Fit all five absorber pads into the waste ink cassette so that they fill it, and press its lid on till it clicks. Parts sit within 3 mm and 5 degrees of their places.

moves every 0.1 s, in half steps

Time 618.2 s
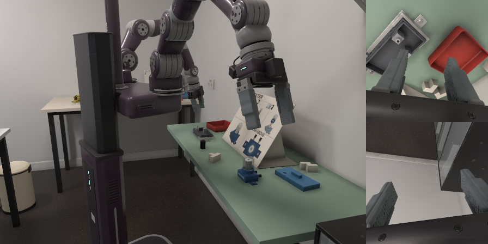C515 R545533385516592465583507556094e510451462 L525583653521597513560477576054e482469624

L495504504
hold
hold
hold
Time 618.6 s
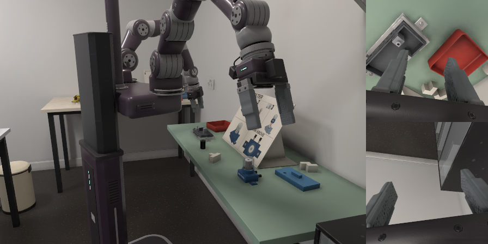C515 R545534385516592465583507556094e510451462 L524584654520597513559477577054e482470625

hold
R498496503
R498496503
hold
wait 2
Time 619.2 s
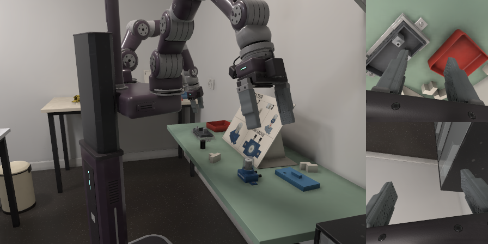C515 R545533385516592465583507556094e510451462 L524584654520597513559477577054e482470625

B505503492
B516507477
B527512460
B536516447
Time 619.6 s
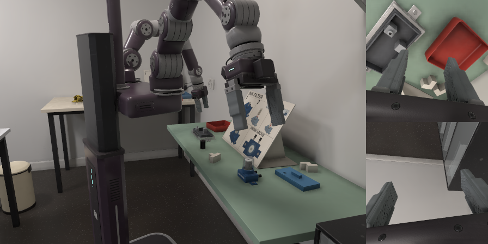C515 R539534384515592465585506552094e508451464 L531583653521597513563477574054e490470628

R505494510 B542519438
B545520434
B544519436
B538517443
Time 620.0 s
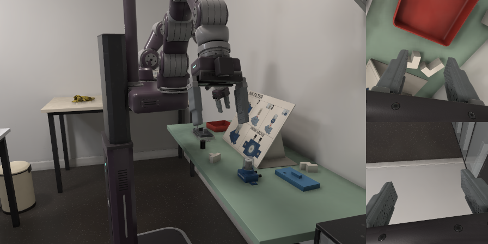C515 R518533388507592462594507533094e503451471 L566584653522597508577477560054e517470635

B530513455
B519509471
hold
hold
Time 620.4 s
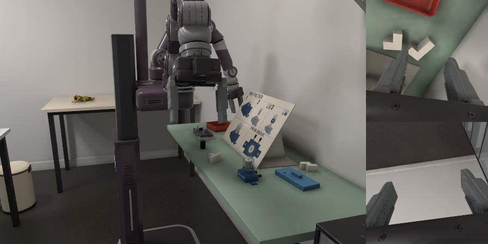C515 R509533391503592461597507524094e501451475 L581584650523597506582478552054e530469637

L494496498501500498500
hold
hold
hold
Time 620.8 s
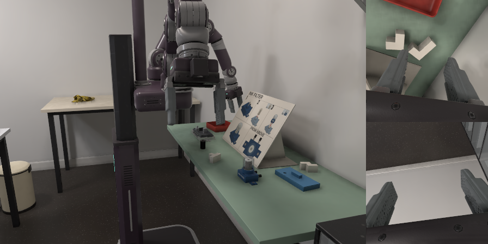C515 R508533390503592462597507524094e501451475 L580584649523597506582477552054e530470637

hold
hold
hold
hold
